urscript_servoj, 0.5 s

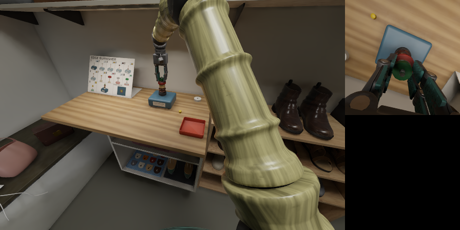R joints 137 3 -12 65 6 -72 25, 910 -351 197, 0 -1 -100, 61 79 0, 35. Torso joints 438. Head -27 36. Camera 128 -39 503, 72 -36 -59, -45 -89 0
servoj([2.3891, 0.0457, -0.2078, 1.1354, 0.1094, -1.2555, 0.4371])
rq_move(176)
set_torso([0.438])
set_head([-0.4646, 0.6285])

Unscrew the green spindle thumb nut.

servoj([2.3994, 0.1888, 0.0287, 1.1286, -0.1687, -1.2702, -0.5048])
rq_move(198)
